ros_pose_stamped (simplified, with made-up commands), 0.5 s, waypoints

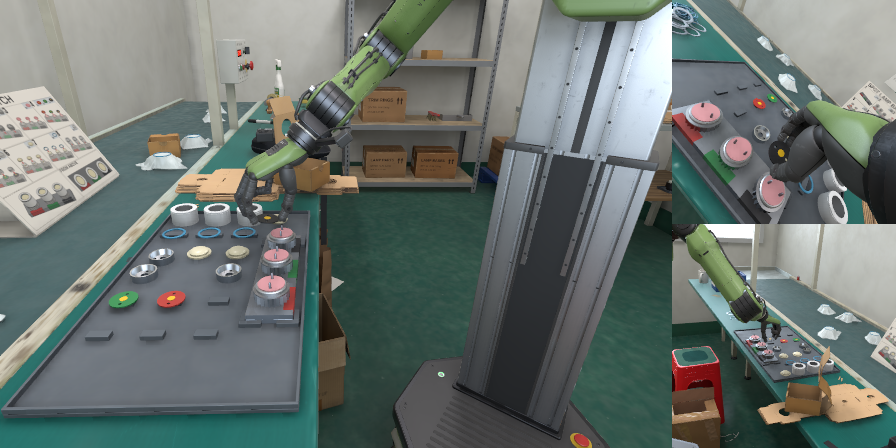R 363 -419 862, 8 -7 -99, 83 -55 11, 37, tips 15 20 124, 24 72 125, 6 72 125, -10 41 62. Base. Camera 819 56 1150, -74 -52 -43, -58 81 1
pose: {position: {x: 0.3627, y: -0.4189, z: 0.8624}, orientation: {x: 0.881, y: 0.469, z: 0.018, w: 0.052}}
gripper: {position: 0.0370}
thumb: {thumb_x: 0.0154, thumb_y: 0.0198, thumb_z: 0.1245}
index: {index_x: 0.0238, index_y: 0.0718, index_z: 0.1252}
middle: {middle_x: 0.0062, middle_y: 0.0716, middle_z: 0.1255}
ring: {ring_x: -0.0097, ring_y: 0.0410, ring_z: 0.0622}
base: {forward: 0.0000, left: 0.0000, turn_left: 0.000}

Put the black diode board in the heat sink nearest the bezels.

pose: {position: {x: 0.3239, y: -0.4251, z: 0.8324}, orientation: {x: 0.882, y: 0.470, z: 0.009, w: 0.025}}
gripper: {position: 0.0221}
thumb: {thumb_x: 0.0149, thumb_y: 0.0239, thumb_z: 0.1236}
index: {index_x: 0.0235, index_y: 0.0696, index_z: 0.1248}
middle: {middle_x: 0.0062, middle_y: 0.0704, middle_z: 0.1247}
ring: {ring_x: -0.0097, ring_y: 0.0411, ring_z: 0.0621}
